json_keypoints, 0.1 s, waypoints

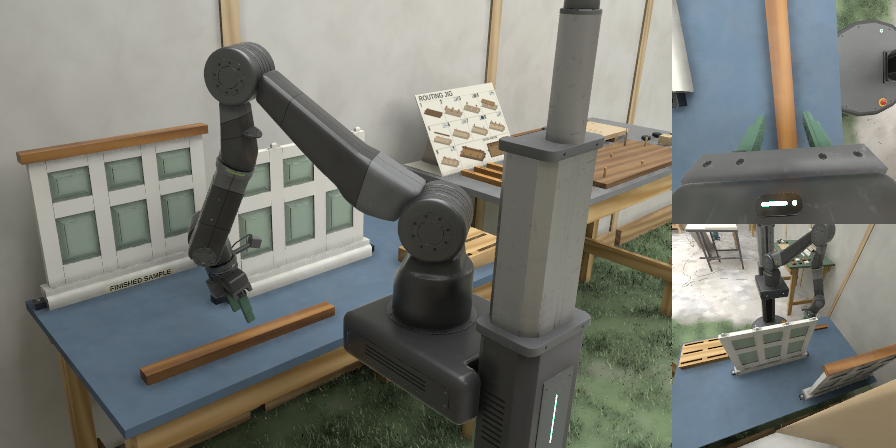R 492 152 87, -1 -31 -95, -100 3 0, 53. Base. Camera -674 817 821, 73 -58 -37, -63 -78 0
{"arm": {"points": [494.0, 189.7, 200.6, 528.9, 151.4, 86.4, 456.0, 153.4, 86.8]}, "base": [0.0, 0.0, 0.000]}

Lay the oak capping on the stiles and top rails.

{"arm": {"points": [493.7, 189.0, 140.8, 528.9, 151.5, 26.5, 456.0, 153.3, 26.7]}, "base": [0.1, -0.5, 0.000]}
